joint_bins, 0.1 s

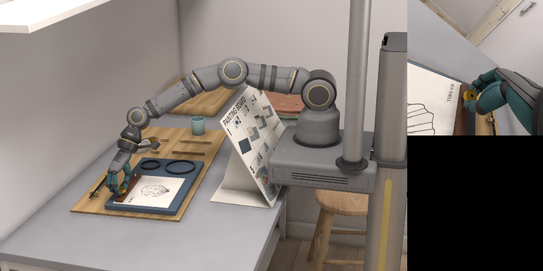R joints -8 72 30 51 3 37 -58, 593 303 61, 0 0 -100, 38 93 0, 18, tips 13 23 104, 20 54 105, 5 53 105. Torso joints 584. Base. Camera -179 1725 885, 31 -87 -38, -95 -32 -4

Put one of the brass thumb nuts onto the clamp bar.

127 127 127 130 128 125 131 9 128 128 128 128 128 128 128 128 128 128 128 128 128
